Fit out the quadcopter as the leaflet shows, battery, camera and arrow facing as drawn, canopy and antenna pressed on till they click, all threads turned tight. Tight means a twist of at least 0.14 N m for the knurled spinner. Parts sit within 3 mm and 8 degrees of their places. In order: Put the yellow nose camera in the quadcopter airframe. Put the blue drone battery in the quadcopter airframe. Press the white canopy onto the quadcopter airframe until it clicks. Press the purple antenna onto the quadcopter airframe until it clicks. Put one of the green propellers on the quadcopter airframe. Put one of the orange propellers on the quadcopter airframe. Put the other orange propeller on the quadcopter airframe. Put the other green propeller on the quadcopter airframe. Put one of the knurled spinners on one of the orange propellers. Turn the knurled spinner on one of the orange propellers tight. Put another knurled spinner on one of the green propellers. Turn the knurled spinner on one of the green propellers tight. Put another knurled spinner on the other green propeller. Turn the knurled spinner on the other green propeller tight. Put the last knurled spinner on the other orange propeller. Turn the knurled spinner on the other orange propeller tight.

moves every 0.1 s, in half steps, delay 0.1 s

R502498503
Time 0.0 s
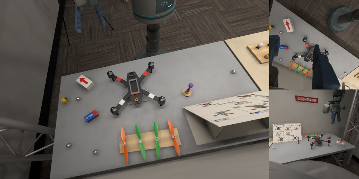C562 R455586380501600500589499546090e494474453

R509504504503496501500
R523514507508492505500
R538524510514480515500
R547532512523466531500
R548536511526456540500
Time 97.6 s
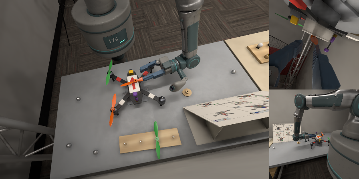C562 R494633338406504466534517407036e527541380

R499506498502502499500
R501514497
R499518498
R497518502
R497518502500500500500
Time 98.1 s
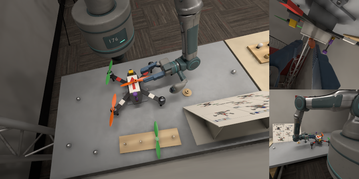C562 R495636338406505467533517407036e527544379

R497514502
R496506505
R495500508
R495496508
hold
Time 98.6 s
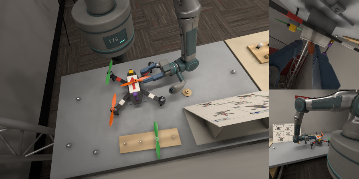C562 R494639339406504467533517407036e527547379

hold
R497498499500500500479
hold
hold
hold
hold
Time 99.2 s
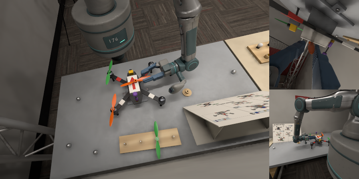C562 R494639339406504467533517407018e527547379

hold
R498498501500500500496
hold
hold
R497482502
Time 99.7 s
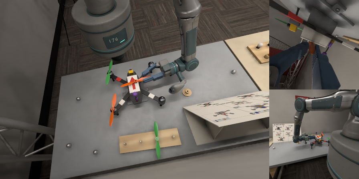C562 R494639339406504467533517407018e527547379

R497464502499500498500
R498446504490500495500
R502438508476502491500
R507446515457502486500
R509462523440502482500
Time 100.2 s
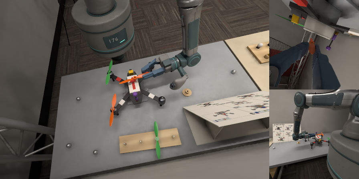C562 R495629339406505466534508406017e527537381

R513476529434500479500
R515484533434500479500
R513488534433502477500
R513494534433502477500
R513496534433500477500
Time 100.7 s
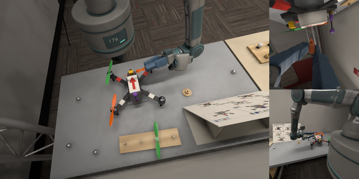C562 R499623347407503464529447420017e530532387

R513498534433500475500
R513498534433500475500
R515498533433498475500
R515498533433498475500
R513498534433500475500
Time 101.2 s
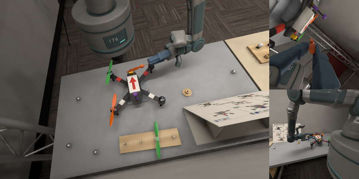C562 R503623356408500461513406469017e534533395

R513500534435498474500
R513502534435498474500
R513504534435498474500
R514504531435498474500
R515504533434496472500
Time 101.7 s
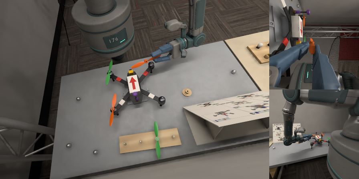C562 R508623365409498459488406531017e537535402

R513506534436496471500
R512510532436496471500
R510514529436496471500
R511522526436496471500
R509530523439496472500
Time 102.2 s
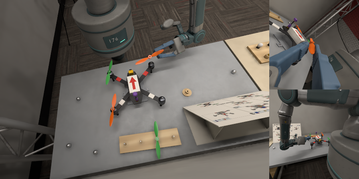C562 R512626373410496457465447577017e540540410

R505538516454496478500
R500538507473498486500
R498530504489500493500
R497518502
R498506501
